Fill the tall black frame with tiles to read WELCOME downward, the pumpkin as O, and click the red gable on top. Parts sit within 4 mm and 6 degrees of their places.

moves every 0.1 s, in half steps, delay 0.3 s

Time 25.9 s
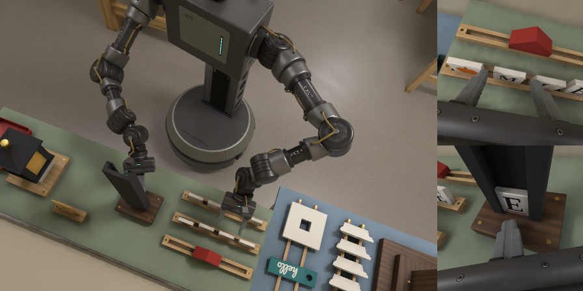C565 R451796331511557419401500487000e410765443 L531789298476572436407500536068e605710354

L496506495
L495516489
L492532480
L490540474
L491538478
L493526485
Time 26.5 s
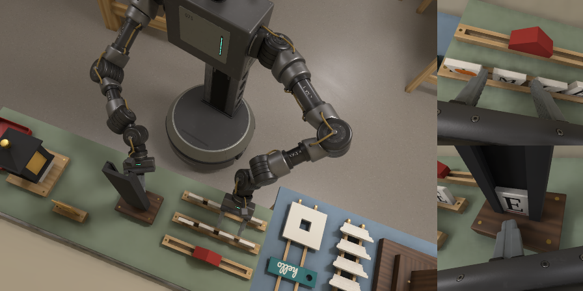C565 R451796331511557419401500487000e410765443 L530792296476572436407500536068e603712353

L496512493
hold
hold
L500500500500500500479
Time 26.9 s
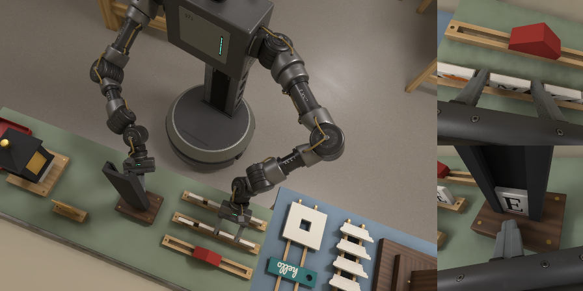C565 R451797331511558419401500487000e410765443 L529798292476573436407500536068e600715351

hold
hold
hold
hold
hold
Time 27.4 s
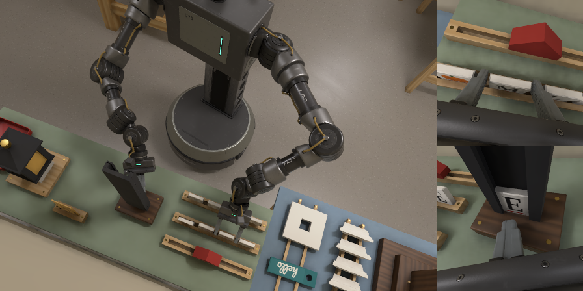C565 R451796331511557419401500487000e410765443 L529798292476573436407500536058e600715351

R502486499497500497500 L500486500
R502468499492498494500 L500468500
R502436499486496490500 L500438500e508462506
R501410497481494485500 L497414503
R503386497477494480500 L485394507502500499500
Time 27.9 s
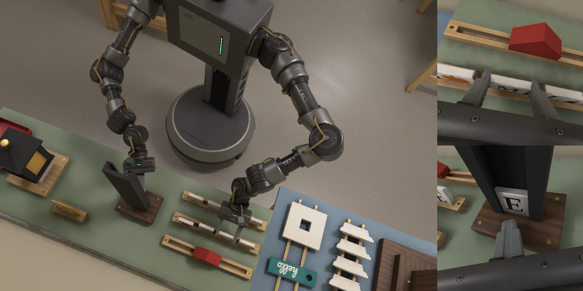C565 R451795331511556418401501487000e409765443 L529797292476573436407500536057e600714352

R501376497474494479500 L472388511
R503368497472492477500 L453388517
R501370497472492477500e485490507 L442394522
R501372497472492477500 L434398525
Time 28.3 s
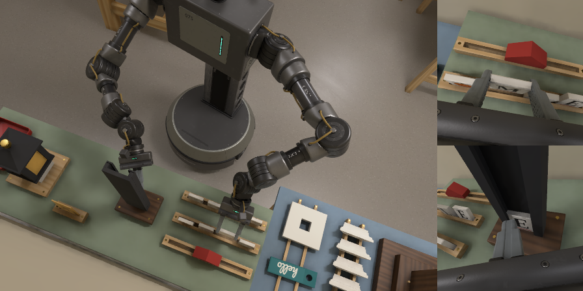C565 R452777331520544412402510483000e404762445 L528780293475573436407500536057e601704353

R501372497472494477500 L432400525e435430501
R503370497472494477500 L432400525e435430506
R502372499472492477500 L434400525e437430511
R502382499474492479500 L434398525e436430516
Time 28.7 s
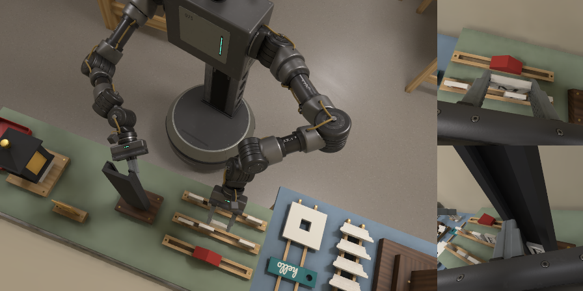C565 R452751330530523407405521475000e402760446 L516759297475573436407500536057e590692352

R499400498478494484500 L434398525
R496426489486498490500 L433400527
R492448480 L435400527e434424535
R490472474 L434400525e434422544
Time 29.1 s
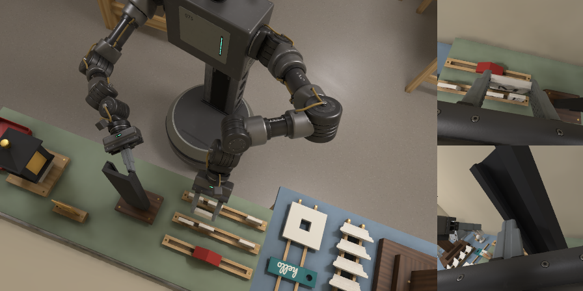C565 R452727330536502407411529466000e402757443 L503739302476573436407500536057e578678355

R490484474 L434398525498500501500e435428546
R493496483 L435402527e433432553
L431402526e429434560
L425410528e418438567
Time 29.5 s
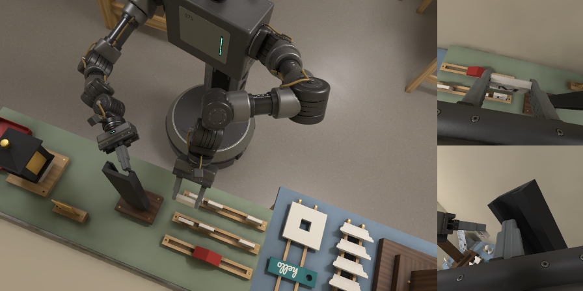C565 R451718326536497407412531465000e403752440 L490719306476573436407500536057e565664362

L414422533e409454564
L403446537
L394474537
L394500535
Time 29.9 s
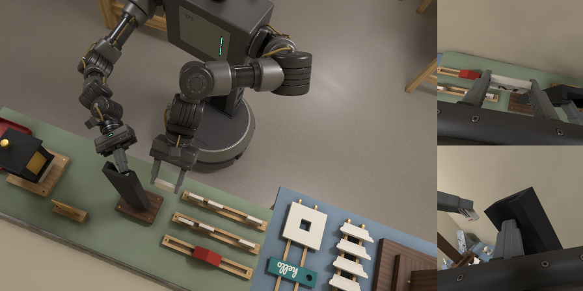C565 R450717324536497407412531464000e403751439 L476701312476573436407500536057e549652375

L405518532
L430520524
L457514516
L481506506
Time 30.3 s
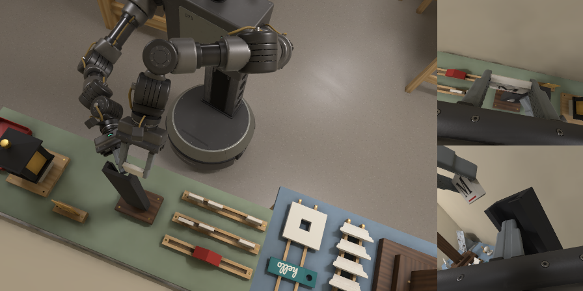C565 R450718324536497407412531465000e403751439 L458696318476573436406500535057e533652381

hold
L500500500
hold
hold
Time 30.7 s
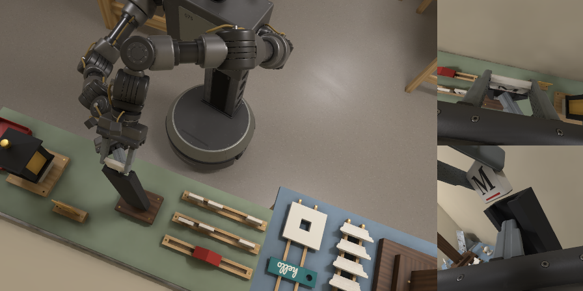C565 R450718324536497407412531465000e403751439 L448699321476573436406500535057e522655384

L500502500
L500506500
L500510500
L501512502
L501512502
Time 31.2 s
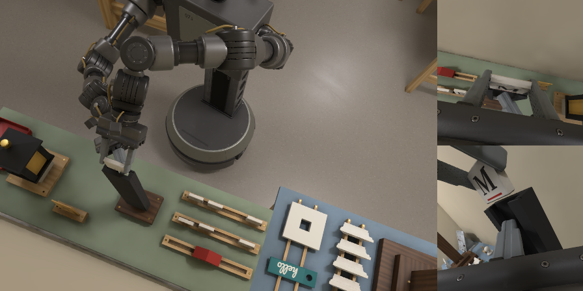C565 R450718324536497407412531465000e403751439 L448700321476573436407500536057e522656384

L501512502
L500510500
L500512500502500499500
L500512500
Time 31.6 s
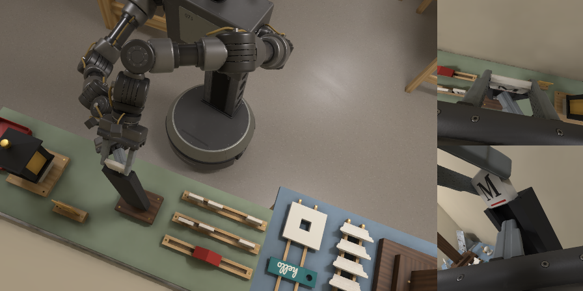C565 R450718324536497407412531465000e403751439 L448702321475572435407500536057e523656383

L500512500
L500512500
L500512500
L500508500
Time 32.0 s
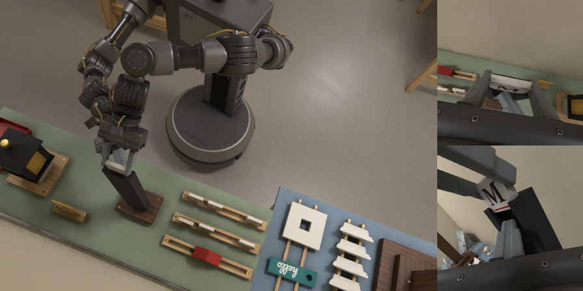C565 R450718324536497407412531465000e403751439 L448705321476573436407500536057e523657382

L500504500
hold
hold
L500500500500500500511
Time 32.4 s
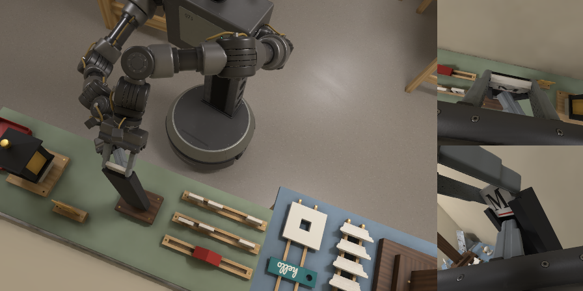C565 R450718324536497407412531465000e403751439 L448706321476573436407500535057e523658381

hold
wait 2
R500500500 L503496501
R500512500503500503500 L504488507
R498528501507502508500 L511476513
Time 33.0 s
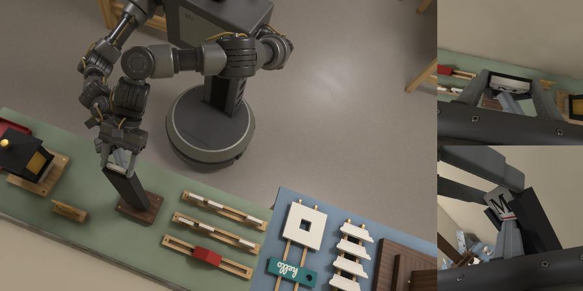C565 R450718324536497407412531465000e403751439 L448707321476573436407500535068e523658381

R499554503515506514500 L526466517
R497574503521510521500 L546464513
R499590503526510523500 L575472500e577464491
R500594500527510525500 L600486485e599460488
